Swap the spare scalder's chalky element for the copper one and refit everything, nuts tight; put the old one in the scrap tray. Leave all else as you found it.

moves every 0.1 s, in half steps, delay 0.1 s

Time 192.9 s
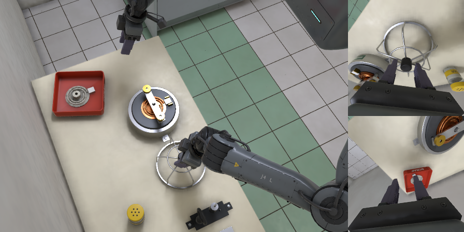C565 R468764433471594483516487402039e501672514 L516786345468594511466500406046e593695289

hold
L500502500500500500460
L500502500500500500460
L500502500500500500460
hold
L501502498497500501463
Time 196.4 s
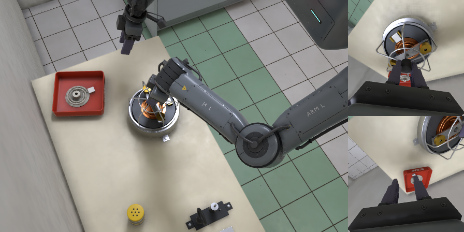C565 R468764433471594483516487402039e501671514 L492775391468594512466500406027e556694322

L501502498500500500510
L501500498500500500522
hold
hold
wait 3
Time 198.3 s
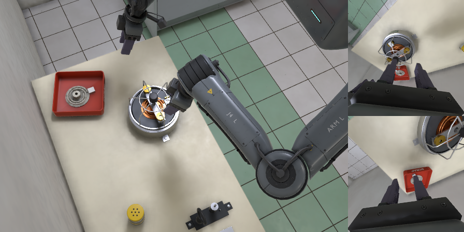C565 R468764433471594482516487402039e501671514 L509753374468594511466500406049e563681300

L548492452e552490454
L527496475e529494476
L507500493
hold
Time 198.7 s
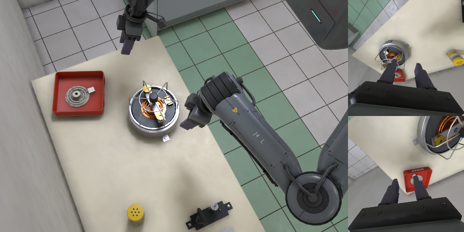C565 R468764433471594482516487402039e501671514 L520751364468594512466500406049e574678289

hold
hold
hold
hold
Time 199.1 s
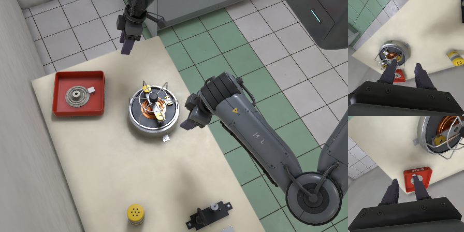C565 R468764433471594483516487402039e501671514 L519751364468594512466500406049e574678289

hold
hold
hold
hold
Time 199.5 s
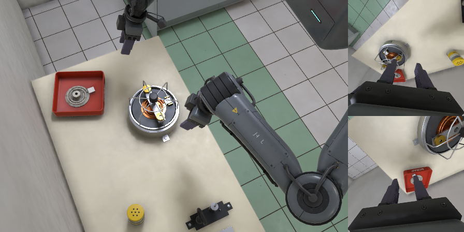C565 R468764433471594483516487402039e501671514 L519751364468594512466500406049e574678289

done
